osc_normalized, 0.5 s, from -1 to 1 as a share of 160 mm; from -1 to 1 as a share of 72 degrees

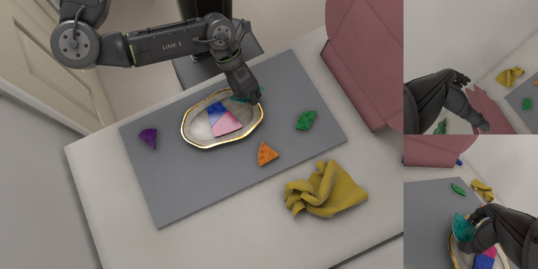R 438 -99 63, 0 1 -100, 98 20 0, 41, tips 13 12 104, 20 65 105, 5 66 105, -9 36 47, -18 35 43. L 558 111 402, 0 0 -100, -100 0 0, 81, tips 13 10 103, 18 -89 104, 3 -90 105, -11 -90 102, -24 -88 86. Base. Camera 715 -275 813, -28 2 -96, 41 91 -10

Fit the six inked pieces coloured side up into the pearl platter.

[-0.004, -0.072, -0.076, 0.012, 0.003, -0.277, 0.35, 0.000, 0.000, 0.000, 0.000, 0.000, 0.000, 0.000, 0.000, 0.000, 0.000, 0.000, 0.000, 0.000, 0.000, 0.000, 0.002, 0.003, -0.001, 0.000, 0.000, 0.000, -1.00, 0.000, 0.000, 0.000, 0.000, 0.000, 0.000, 0.000, 0.000, 0.000, 0.000, 0.000, 0.000, 0.000, 0.000, 0.000, 0.000, 0.000, 0.000]
